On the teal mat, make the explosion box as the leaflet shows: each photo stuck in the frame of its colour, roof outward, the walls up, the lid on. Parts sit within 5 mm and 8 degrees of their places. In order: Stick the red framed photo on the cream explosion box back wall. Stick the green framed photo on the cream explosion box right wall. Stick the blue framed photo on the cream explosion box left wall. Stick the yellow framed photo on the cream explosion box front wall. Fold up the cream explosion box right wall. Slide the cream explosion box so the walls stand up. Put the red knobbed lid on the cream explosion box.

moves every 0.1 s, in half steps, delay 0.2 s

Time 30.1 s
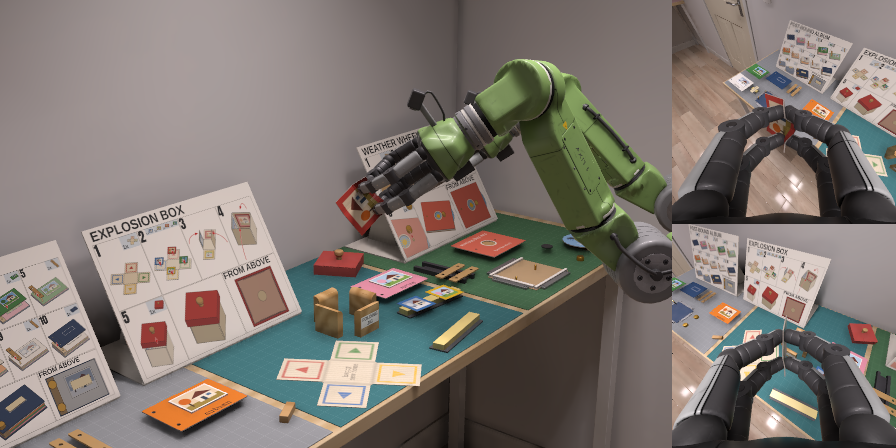C519 R544620694418556512515500599000t519494646i518506646m482506646r482494646e652634674 L507597575418557501502500600000t518506646i518494645m482495645r482506646e602624576

B551531429
B552531428
B551530430
B547528435
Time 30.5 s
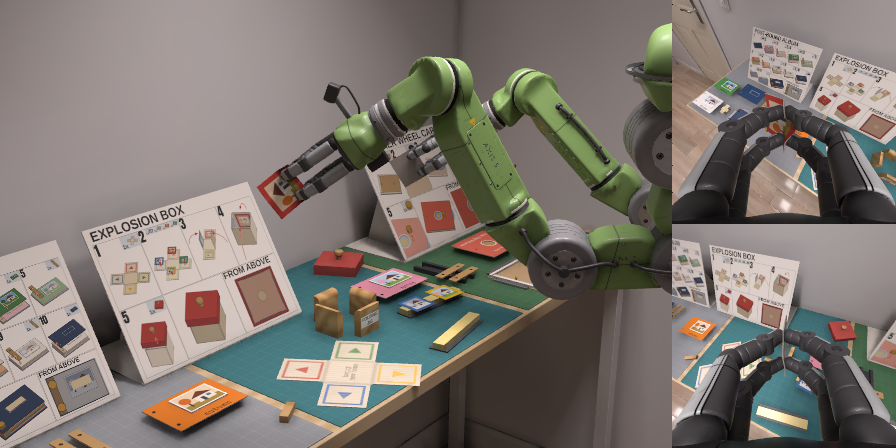C519 R536620709423557527533500594000t519494646i518506646m482506646r482494646e640634670 L478598600420558517520500598000t518506646i518494645m482495645r482506646e573624583

B540525443
B531520456
B521514470
Rm500482490r500517491 B510507485
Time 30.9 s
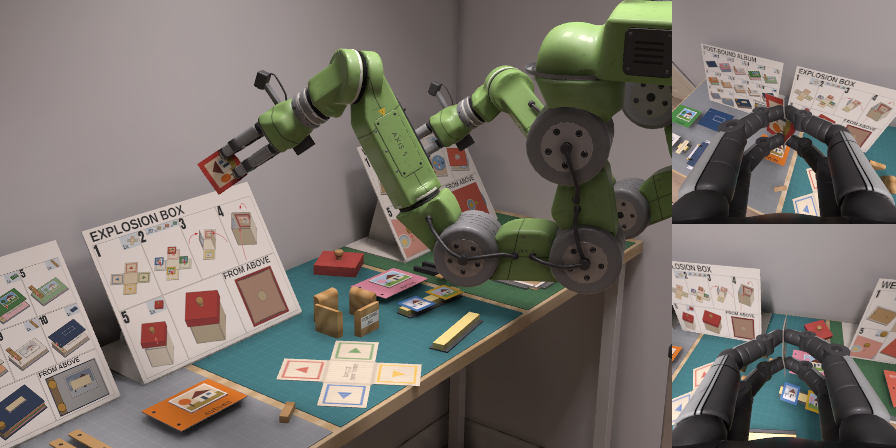C519 R533621728429557542551500586000t519494646i518506646m482506646r482495646e628634669 L454598632425558532539500592000t518506646i518494645m482495645r482506646e545624596

hold
hold
hold
hold
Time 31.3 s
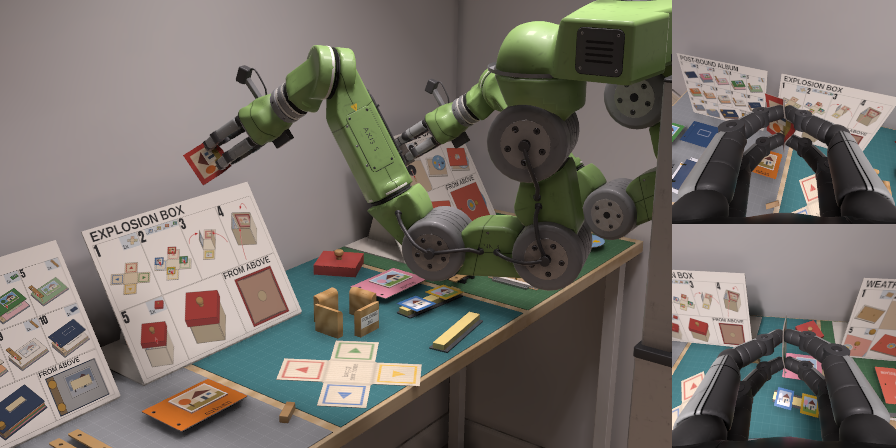C519 R533620733432557546556500583000t519494646i518506646m482506646r482494646e625634669 L449598641427558536544500590000t518506646i518494645m482495645r482506646e538624601

hold
hold
hold
hold
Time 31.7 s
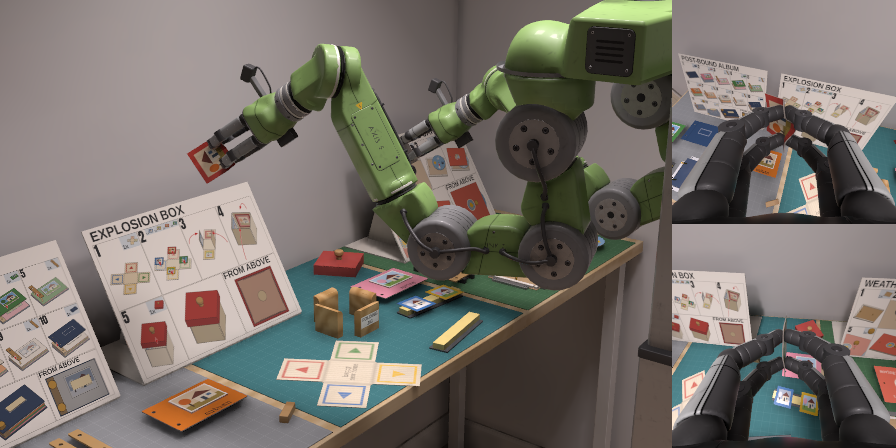C519 R534620733432557546556500583000t519494646i518506646m482506646r482494646e624634669 L450598641426557536544500590000t518506646i518494645m482495645r482506646e537624601

hold
R493524479502500493500
R477552456504498483500
R464576437506498472500
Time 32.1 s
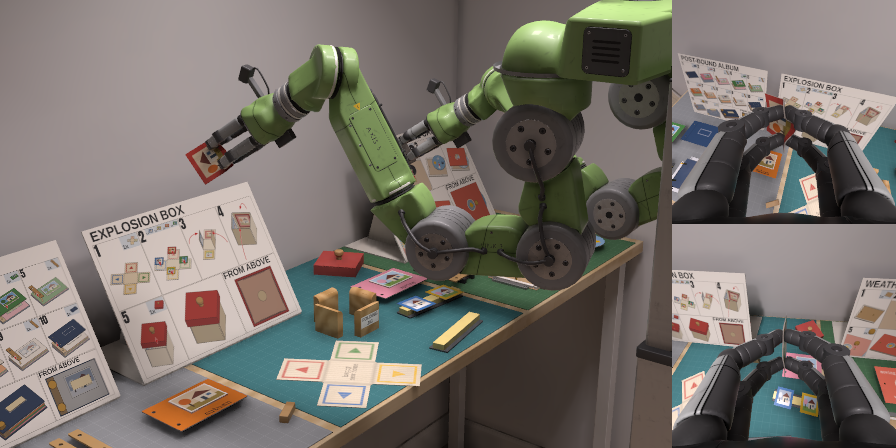C519 R534620733432557546556500583000t519494646i518506646m482506646r482494646e624634669 L450598641426557536544500590000t518506646i518494645m482495645r482506646e537624601

R459588426508498463500
R458596420509496453500
R455596418510494446500
R455596418509492444500
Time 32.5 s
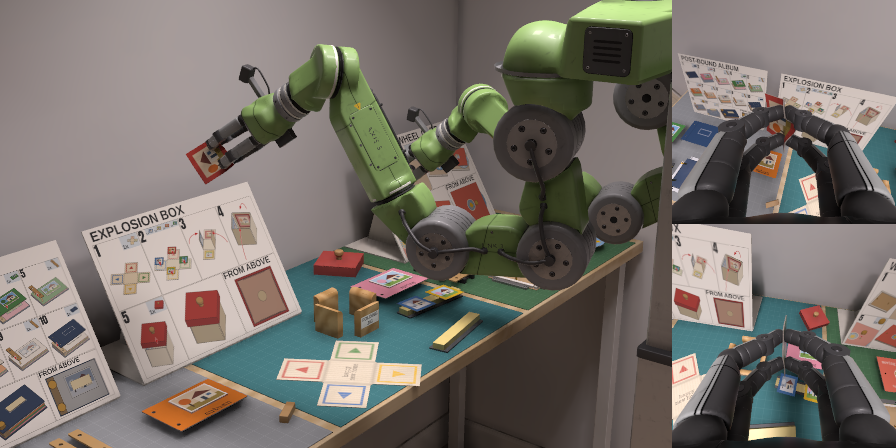C519 R527636721444568547553486583000t518494646i518506646m482506646r482494646e623635667 L450598641426557536544500590000t518506646i518494645m482495645r482506646e537624601

R455596418507490445500
R455598418503490446500
R455598418501492446500
R458596422501492452500i500485493
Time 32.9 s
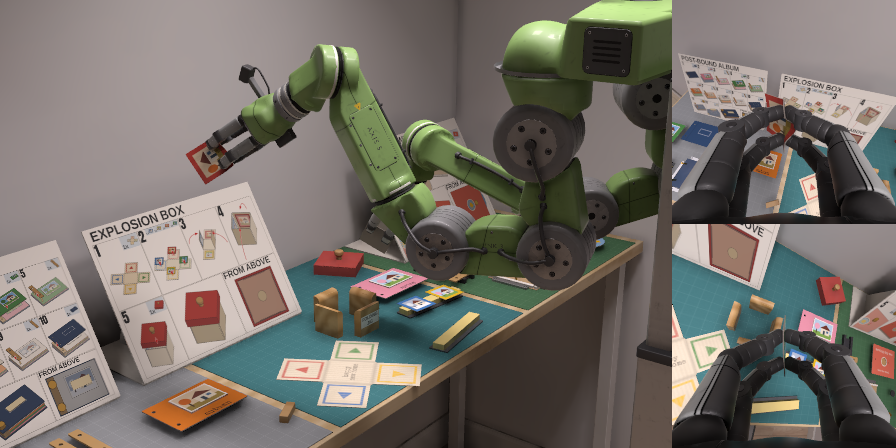C519 R517658704472582550538461584000t518494646i518506646m482506646r482494646e607632665 L450598641426557536544500590000t518506646i518494645m482495645r482506646e537624601

R461590425499492461500 Lt501484491
R469572440498494474500
R479552456498496484500
R492528477
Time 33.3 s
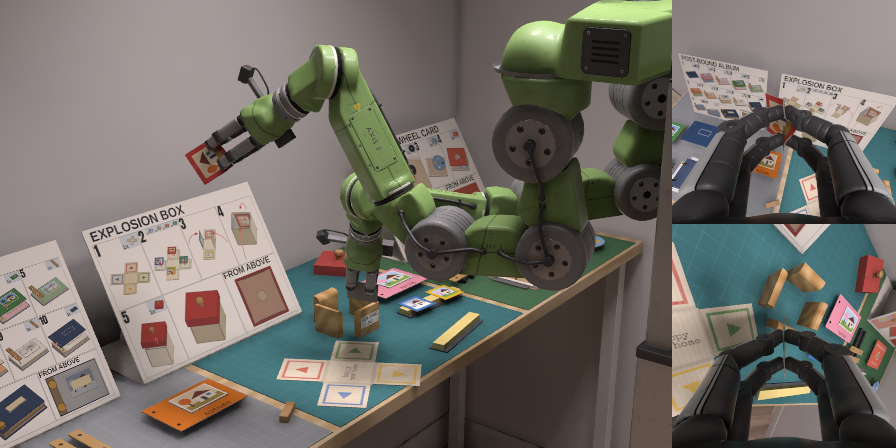C519 R508679687501586551517450585000t518494646i518506646m482506646r482494646e585626660 L449598641426557536544500590000t518506646i518494645m482495645r482506646e537624601

hold
hold
R502498501498500500500
hold
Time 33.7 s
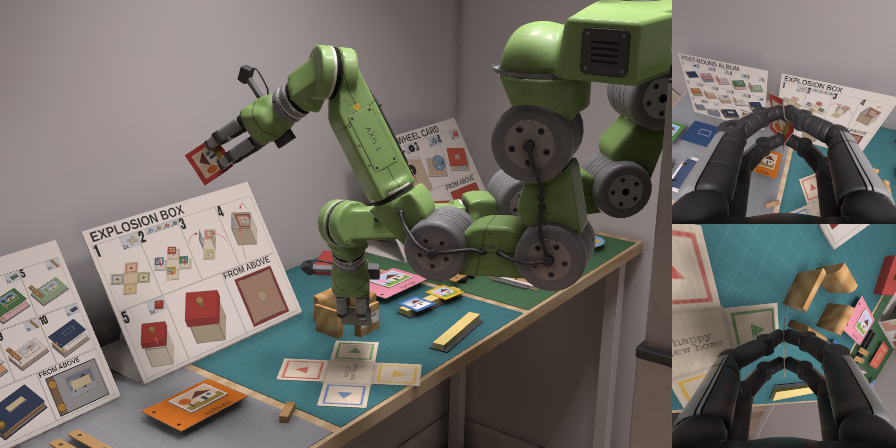C519 R505686681507586550511449585000t518494646i518506646m482506646r482494646e578624657 L449598641426557536544500590000t519506646i518494645m482495645r482506646e538624601

hold
hold
R502498501
R503498503
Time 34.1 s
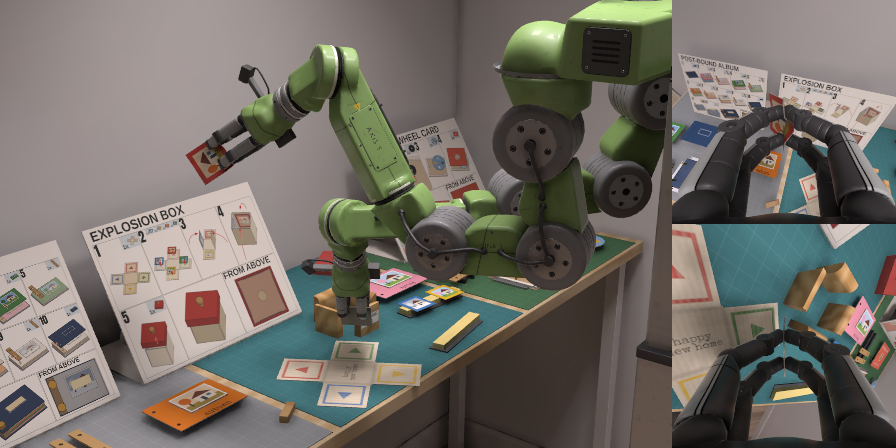C519 R505686681507586550511450586000t518494646i518506646m482506646r482494646e577624657 L450598641426557536544500590000t519506646i518494645m482495645r482506646e537624601

hold
hold
hold
R502518501
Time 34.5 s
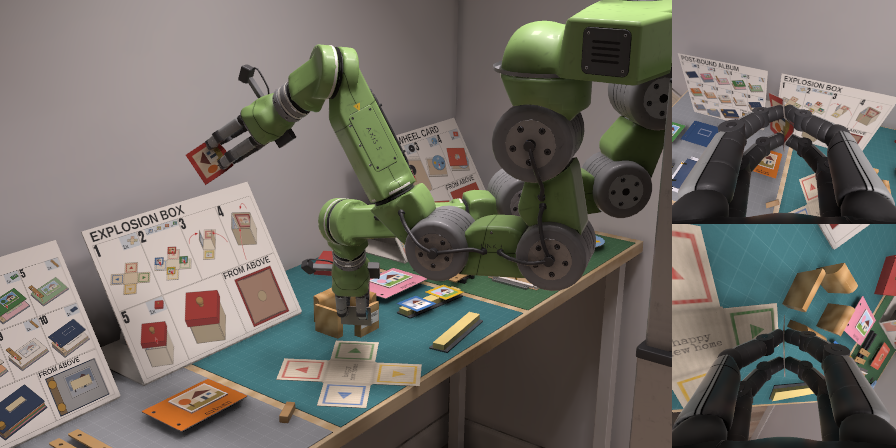C519 R505686681507586550511450586000t518494646i518506646m482506646r482494646e577624658 L450598641426557536544500590000t519506646i518494645m482495645r482506646e538624601

R500536502498498500500
R503538503
R503530503
R504522501
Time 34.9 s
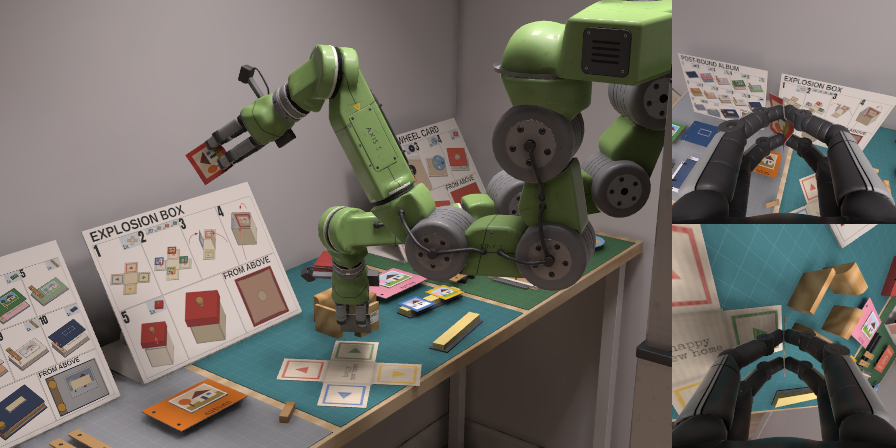C519 R504691682507587549511450586000t518495646i518506646m482506646r482494646e577625658 L450598641426557536544500590000t519506646i518494645m482495645r482506646e537624601

R502516500
R502512500
R502506500499500502500
R503506495492500502500
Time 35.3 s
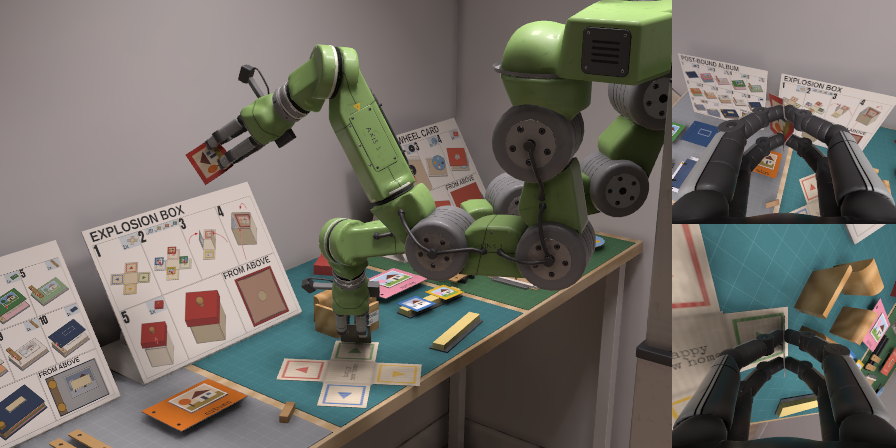C519 R505696682507587549511450586000t518495646i518506646m482506646r482494646e576627658 L450598641426557536544500590000t519506646i518494645m482495645r482506646e537624601

R502504493486500501500
R502506491478500503500
R502508491472500505500
R502512493466500504500
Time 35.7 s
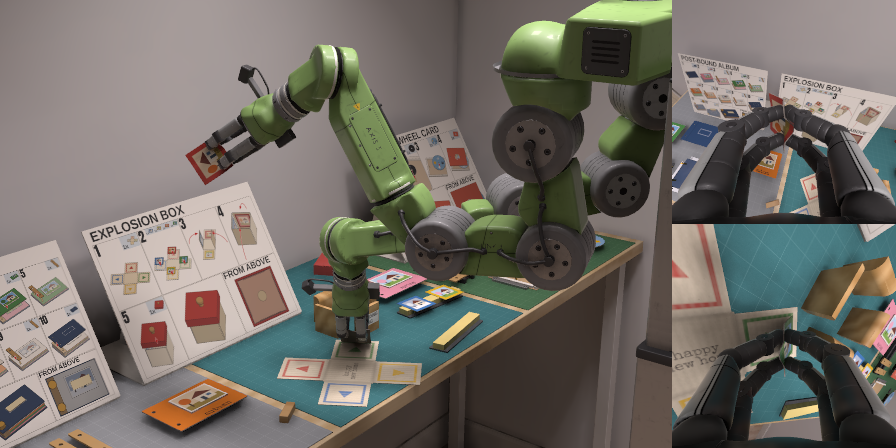C519 R504697681505590543511457590000t518495646i518506646m482506646r482494646e577627659 L450598641426557536544500590000t519506646i518494645m482495645r482506646e538624601

R501512494462500505500
R501508498474500502500
R502502500
Re502514500
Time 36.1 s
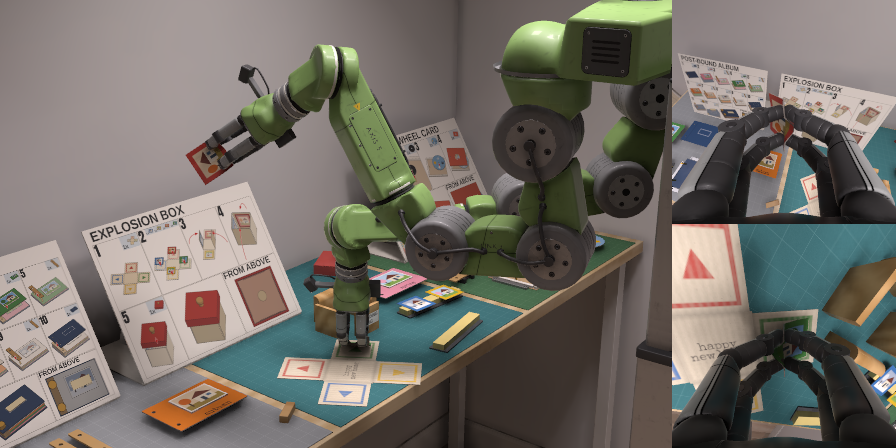C519 R504700678502598520513480597000t518495646i518506646m482506646r482494646e579628664 L450598641426557536544500590000t519506646i518494645m482495645r482506646e537624601

hold
hold
R507498502
R510500506498500500500
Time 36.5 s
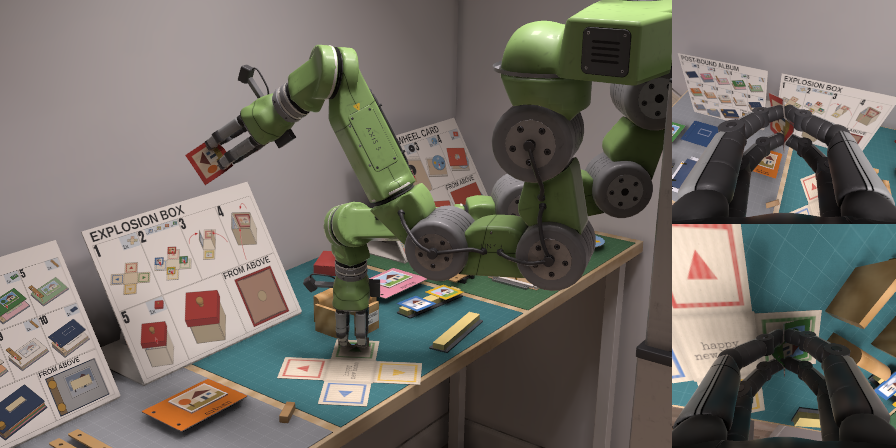C519 R504701678502598518512482598000t518495646i518506646m482506646r482494646e579629665 L449598641426557536544500590000t519506646i518494645m482495645r482506646e537624601

R507504504488500503500
R504508501476500504500
R502512501466500504500
R503516503462500503500
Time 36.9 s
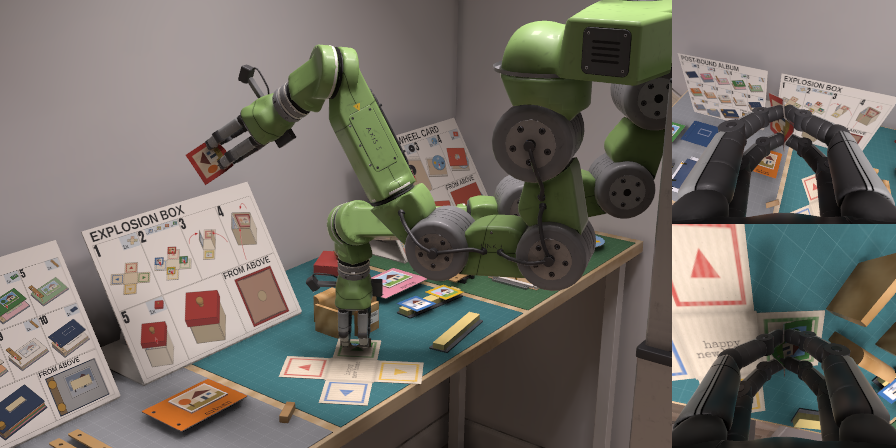C519 R505701679501599512512488598000t518495646i518506646m482506646r482494646e581629666 L450598641426557536544500590000t519506646i518494645m482495645r482506646e537624601

R503514505472500503500
R503510503486500501500
Re501510506
R504508499
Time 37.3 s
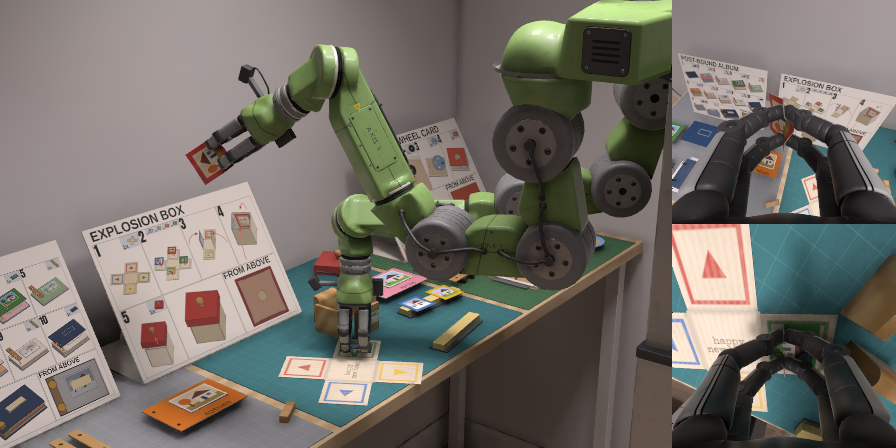C519 R505704679498600490513510599000t518495646i518506646m482506645r482494646e581630672 L450598641426557536544500590000t519506646i518494645m482495645r482506646e537624601

hold
hold
Rt500495500i500503500m500505501r500497500 Lt499484491i501516492r501484492
Rt500495499
Rm500504500r500497500
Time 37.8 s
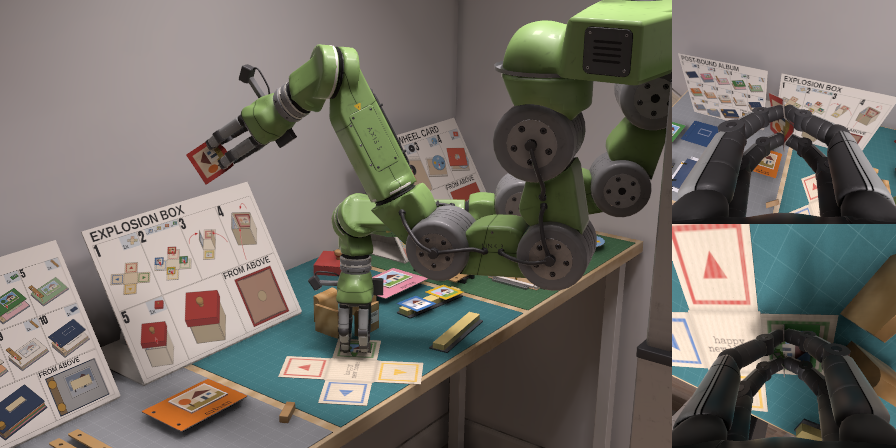C519 R505704679498599489513511599000t518495645i518506646m482506645r482494646e581630672 L450598641426557536544500590000t519506646i518494645m482495645r482506646e537624601

Rt500495499i500504500m500506502r500497500
Rt500495499i500505501m500508503r500497500
Rt500495499i500507502r500497500
Rt500494499i500508503m500508503r500496499
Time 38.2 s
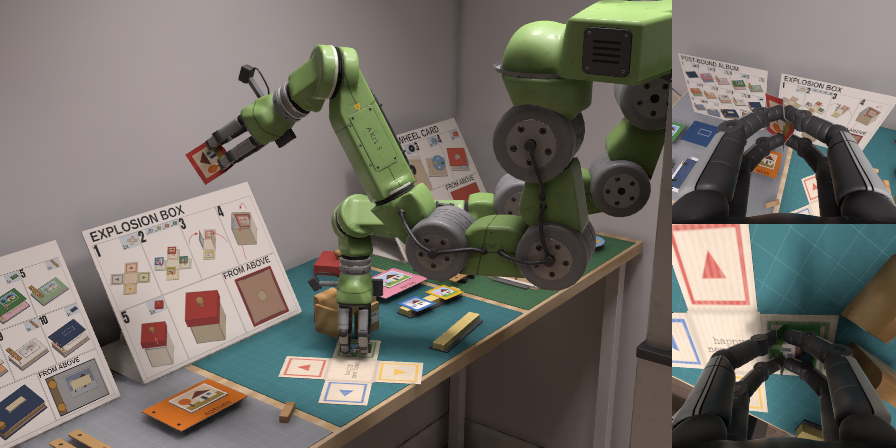C519 R505704679499599489513511599002t518489645i518507644m482507644r482491645e581630672 L450598641426557536544500590000t518506646i518494645m482495645r482506646e537624601

hold
hold
Rt500485504i500505502m500507503r500492502
Rt500485504i500506503m500508503
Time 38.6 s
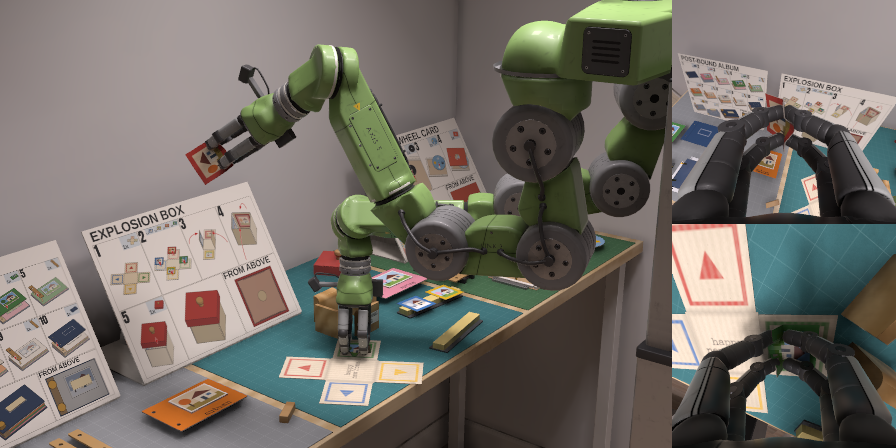C519 R505705679499599489513511599007t518484644i518507643m482506643r482487645e581630672 L450598641426557536544500590000t518506646i518494645m482495645r482506646e537624601

Rt500485503i500508503r500492502
Rt500487501r500492502
R503502497498500500500t500494500m500508503r500492502
R503502495t500500499
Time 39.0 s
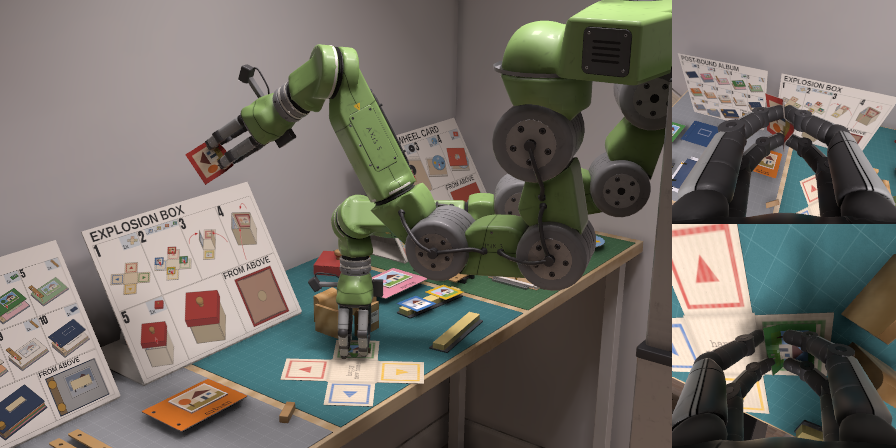C519 R505705679499599489513511599022t518469648i518507643m482507643r482482646e581630672 L450598641426557536544500590000t518506646i518494645m482495645r482506646e537624601

R503502495496500501500
R503502495496500501500t500503499i500500501m500502502r500496499
R503502495494500499500i500498501r500497499
R503504495492500500500i500496500m500499501r500496499
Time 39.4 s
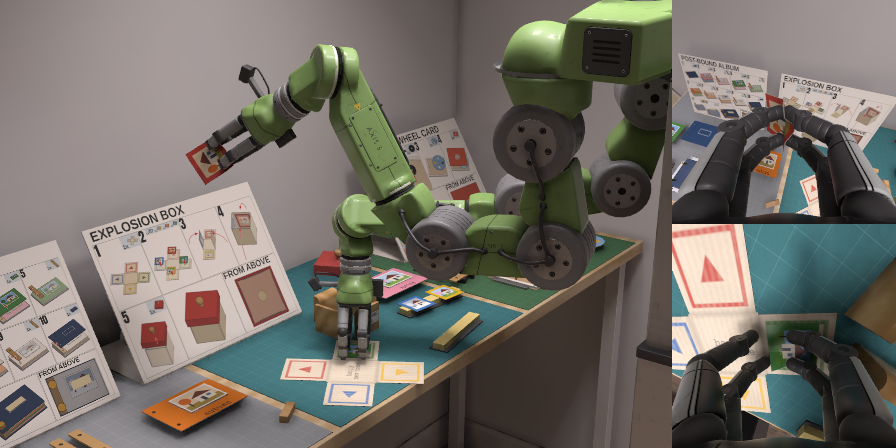C519 R505704678498599487512513598030t518465647i518511644m482510644r482475648e581630672 L450598641426557536544500590000t518506646i518494645m482495645r482506646e537624601

R502504493492500500500i500497500m500499501r500495499
R504504491494500501500i500499501r500496500
R503502489496500501500i500502502m500502502
R503502487496500501500
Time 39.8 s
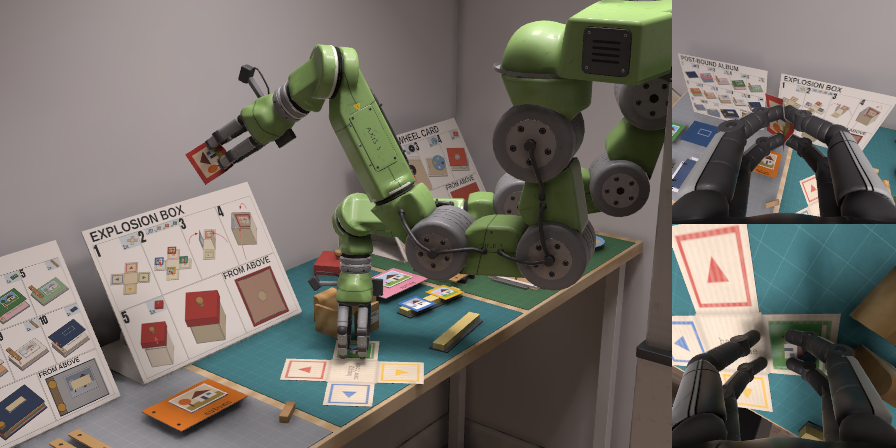C519 R504704677498598482512518598025t518467646i518508645m482509645r482470647e581630673 L450598641426557536544500590000t518506646i518494645m482495645r482506646e537624601

R503502485
R503502487i500504500m500505502
R504496491506500499500m500508502
R503488495514500497500m500508503
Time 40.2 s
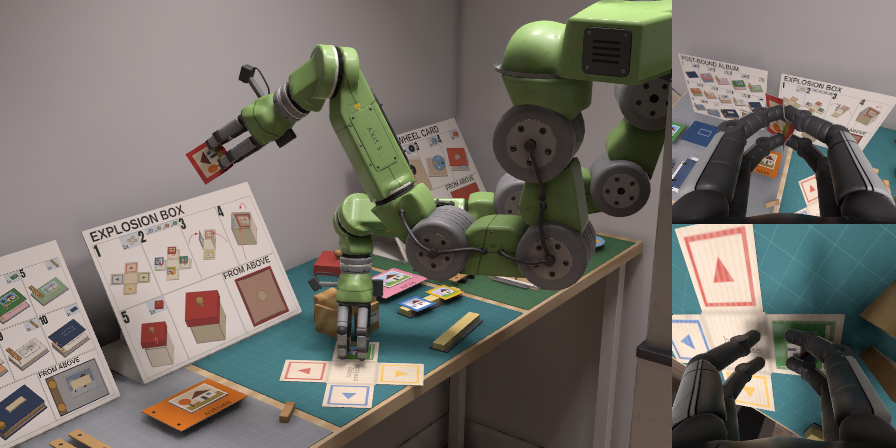C519 R504704675497598480512521597026t518467646i518509646m482509646r482468647e581630673 L450598641426557536544500590000t518506646i518494645m482495645r482506646e537624601

R503480505522500497500m500507502
R503476514526500498500m500501500
R505484513518500500500m500497499
Ri500500501m500496499
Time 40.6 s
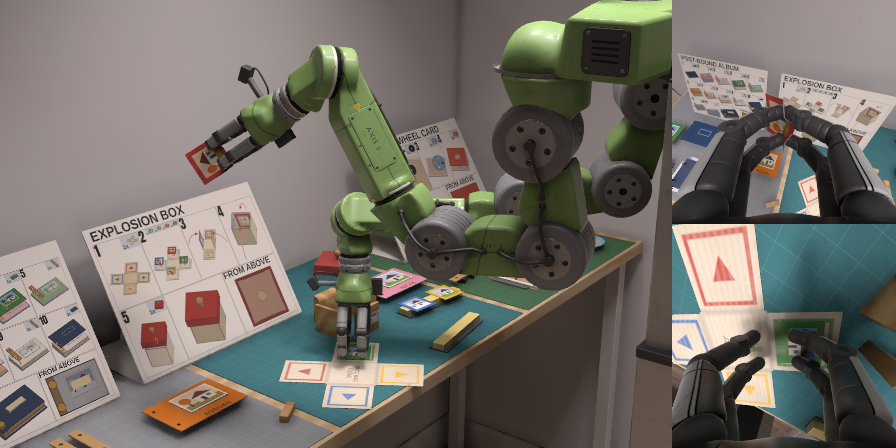C519 R504701674499599489512512599030t518467646i518512646m482517648r482468647e581629670 L449598641426558536544500590000t518506646i518494645m482495645r482506646e537624601

Rr500499499
Rm500498499
hold
R502498500
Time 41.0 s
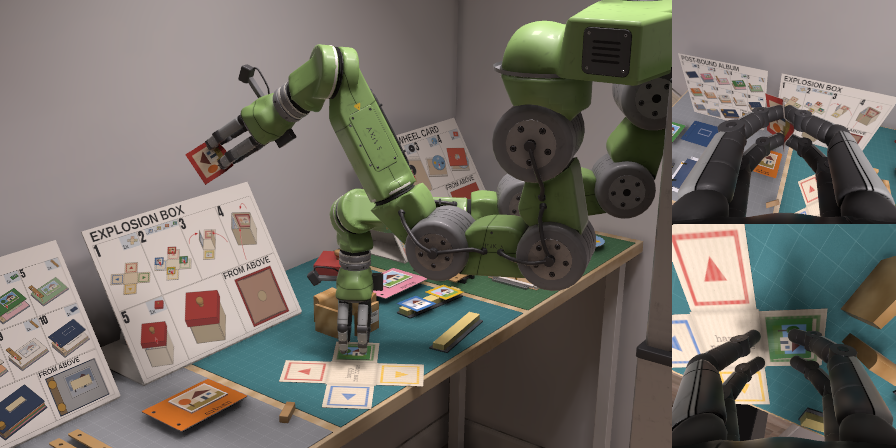C519 R505700676499600497513504599030t518467646i518513647m482514647r482468647e582629669 L450598641426557536544500590000t518506646i518494645m482495645r482506646e537624601

Ri500501500
R503498497
hold
hold
Rt500501500
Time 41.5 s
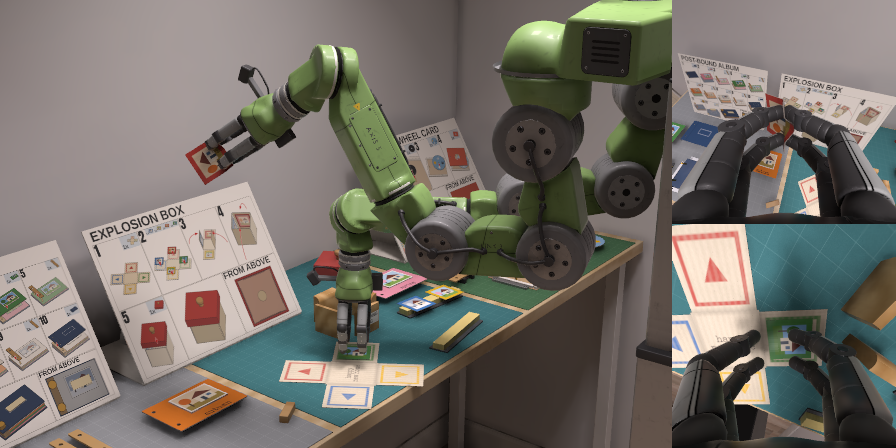C519 R505700676499600497513504599030t518467646i518513647m482513646r482467646e582629669 L450598641426557536544500590000t518506646i518494645m482495645r482506646e537624601

hold
R502500501502500500500t500505500i500501500m500501500r500505500
R499504504506496499500t500510500r500510500
R498506507506496499500t500512500r500512500 Li501516492m501514493r501484492
R498506511t500512500r500511500
R499504515i500499500r500508500
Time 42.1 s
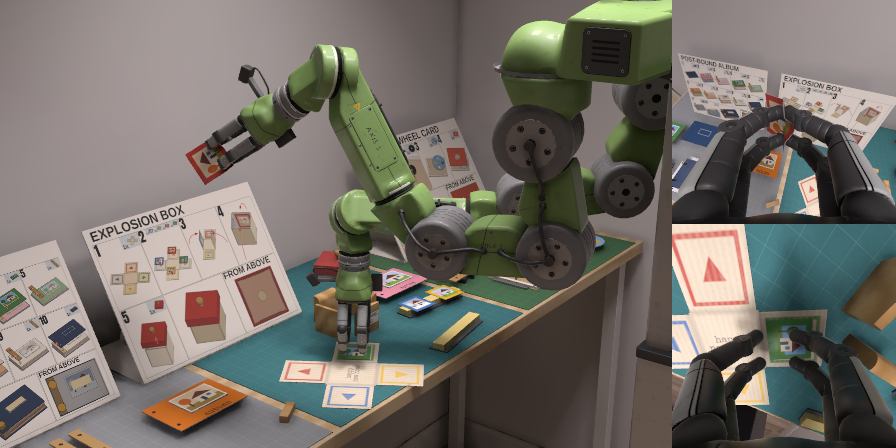C519 R504700676500600498511502599026t518472646i518514647m482514647r482471646e581629669 L450598641426557536544500590000t518506646i518494645m482495645r482506646e537624601

R499504515t500503499i500494498m500494498r500505499
R499504515t500501500i500500499m500501500r500501500
R501504512i500501500m500501500r500501500
R500504510t500505499i500495498m500495498r500507498
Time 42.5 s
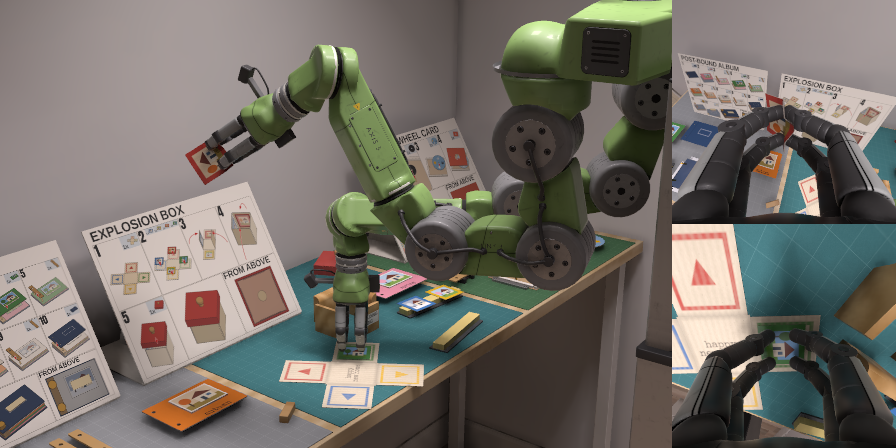C519 R503702679500600499511500599013t518483646i518513646m482513646r482482646e580628670 L450598641426557536544500590000t518506646i518494645m482494645r482506646e537624601

R503510503t500510496i500486494m500486494r500514494
R508512500t500501501i500502501m500502501r500502501
R518508500t500501500i500501500m500500501r500501500
R522500499t500496502i500509503m500508503r500495503
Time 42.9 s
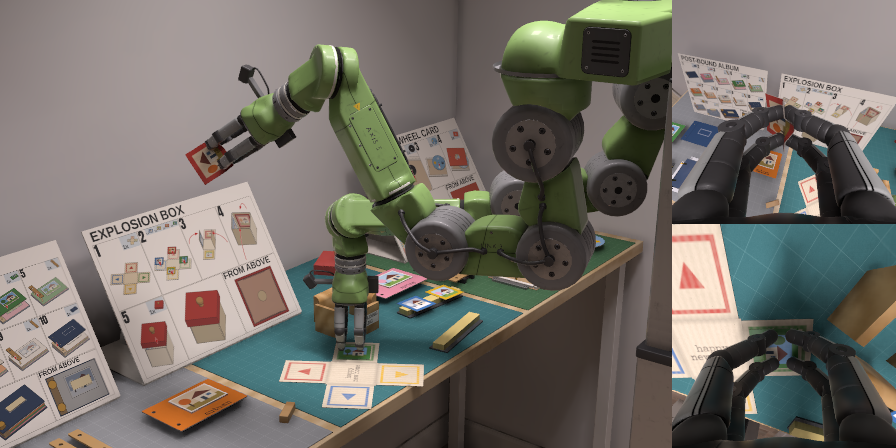C519 R503703681500600500511500599003t518488645i518507644m482507644r482489644e579629671 L450598641426557536544500590000t518506646i518494645m482494645r482506646e537624601

R524502490i500505502
R517502484t500496502m500506502
R507502478
R497504480i500502501m500503501
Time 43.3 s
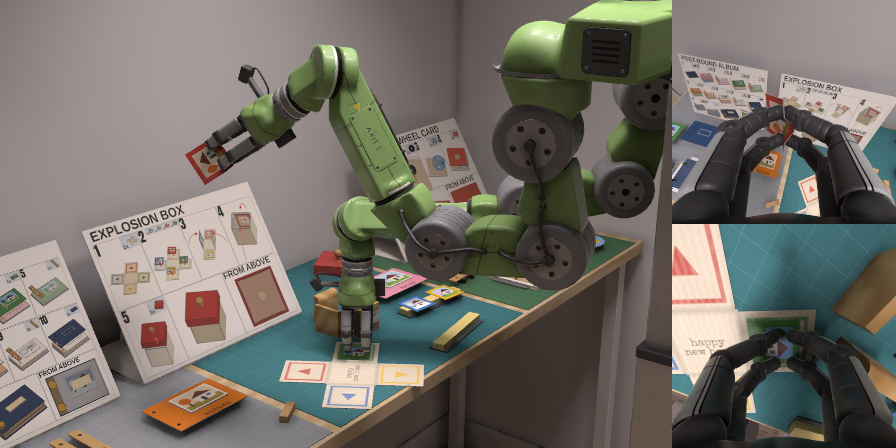C519 R506704680500600500511500599008t518487646i518512646m482511646r482487646e583631670 L450598641426557536544500590000t518506646i518494645m482494645r482506646e537624601

R487504489
R483504498t500498501
R483504508
R491504514m500499500
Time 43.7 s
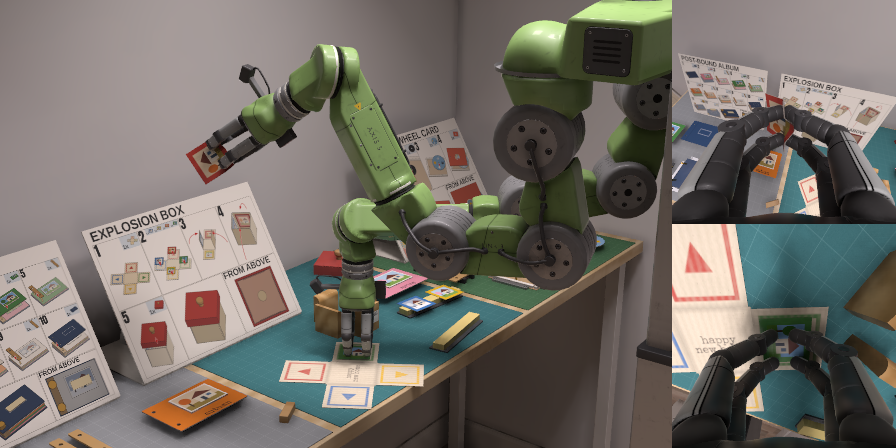C519 R506704677500600500511500599012t518486647i518514647m482515647r482486646e582630669 L450598641426557536544500590000t518506646i518494645m482494645r482506646e537624601

R500504518
R506500517
R509492510t500501500
R510478500
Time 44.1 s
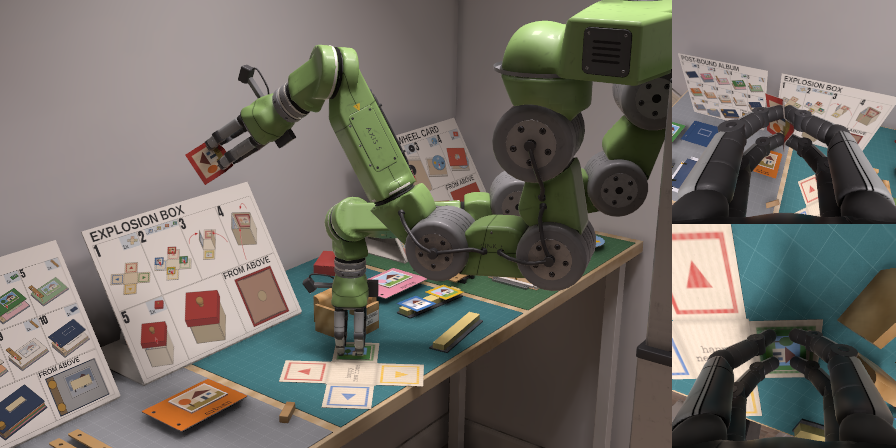C519 R503704679500600499511501599014t518484647i518514647m482514647r482486646e579629670 L450598641426557536544500590000t518506646i518494645m482494645r482506646e537624601

R515456492t500502499e516500496
R520444489
R524438490
R521446493
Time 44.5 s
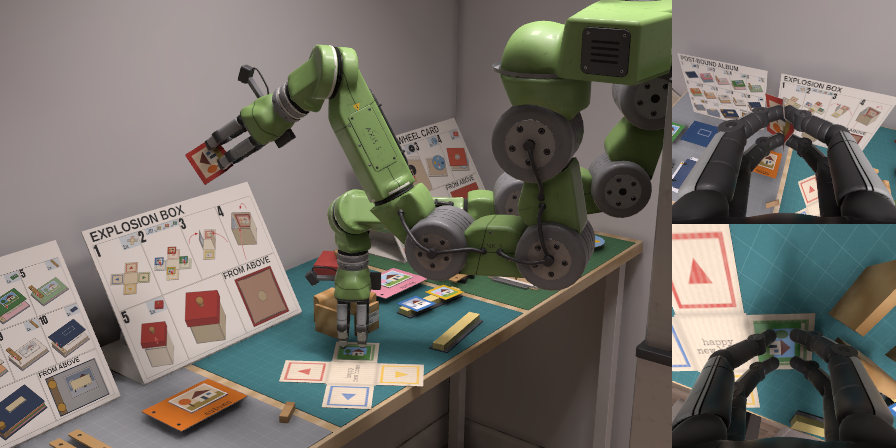C519 R505699680500600500511500599014t518485647i518514647m482514647r482486646e581629670 L449598641427558536544500590000t518506646i518494645m482494645r482506646e537624601

R512472497
R504492501
hold
hold
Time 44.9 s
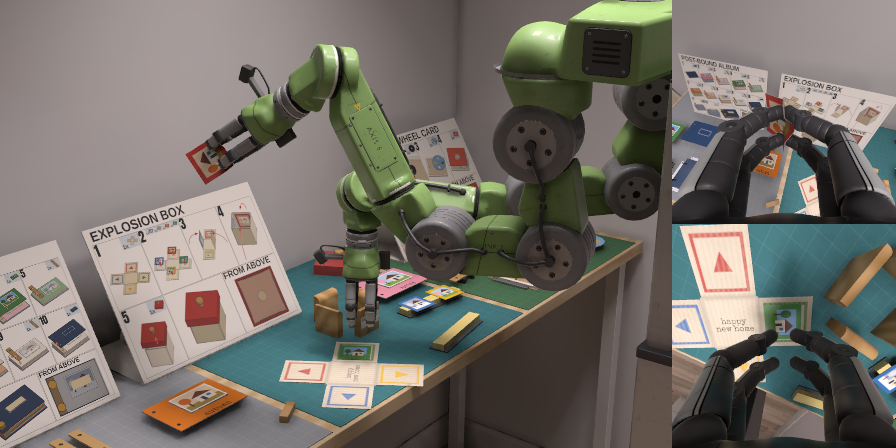C519 R508689678499600500511500599012t518486647i518514647m482514647r482486646e585627669 L450598641426557536544500590000t518506646i518494645m482494645r482506646e537624601

R502506501500510500500t500495500i500505500m500505500r500495500
R502512501500522500500t500489500i500510500m500511500r500489500
R502516501500530500500t500485500i500515500m500515500r500484500
R500516502500530500500t500483500i500518500m500518500r500482500
